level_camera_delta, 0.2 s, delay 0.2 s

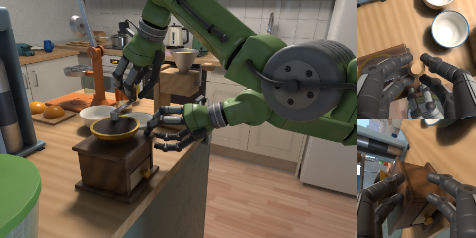R -52 294 593, -90 39 17, 43 86 29, 30, tips 18 -23 146, 18 23 146, -18 23 146, -18 -29 147. L -108 187 613, -34 90 29, 65 0 76, 10, tips 19 13 147, 18 -13 147, -18 -10 146, -18 13 146. Camera 393, 1 39 92, 100 -2 0

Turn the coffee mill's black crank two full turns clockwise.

R504520502502500494501t500500500i500500500m500500500r500541482 L500501500499500499496t500499500i500503499m500499500r500499500
